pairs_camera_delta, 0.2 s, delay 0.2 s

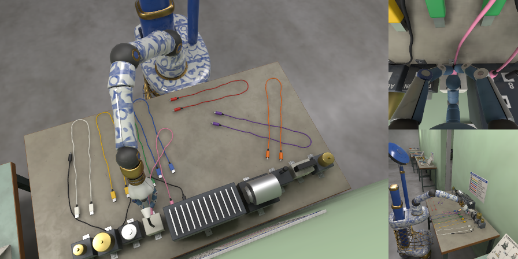R -167 287 1011, 16 79 59, 96 0 -27, 11, tips 0 -8 144, 11 5 146, 18 -10 95. Base. Camera 1086, 2 -40 -92

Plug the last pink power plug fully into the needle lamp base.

position x=+5 y=+8 z=-5 rotation rx=-1.0 ry=+0.2 rz=-0.3 grip=+18 thumb thumb_x=+0 thumb_y=-19 thumb_z=+0 index index_x=+12 index_y=+7 index_z=-1 middle middle_x=+0 middle_y=+0 middle_z=+0 | base forward=+0 left=+0 turn_left=+0.1
